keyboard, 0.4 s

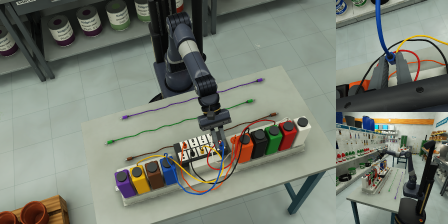R 84 1139 590, 20 71 -67, -96 -1 -29, 15. Base. Camera 1443, -8 83 54, 100 10 0

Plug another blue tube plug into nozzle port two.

> a30 f48 w68 i1 q15 x15
